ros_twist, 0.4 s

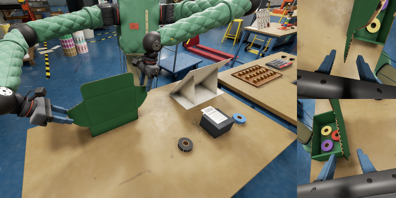R 875 -340 184, -32 65 -69, 91 42 -2, 50. L 721 -16 213, 6 -17 -98, -90 -43 2, 50. Base. Camera 1326 -66 611, -78 9 -62, 10 99 1

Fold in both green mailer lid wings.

right_twist: {linear: {x: -0.015, y: 0.022, z: -0.023}, angular: {x: 0.00, y: -0.01, z: 0.01}}
right_gripper: {position: 0.000}
left_twist: {linear: {x: 0.002, y: -0.005, z: -0.033}, angular: {x: 0.00, y: -0.01, z: 0.00}}
left_gripper: {position: 0.000}
cmd_vel: {linear: {x: 0.000, y: 0.000}, angular: {z: 0.000}}
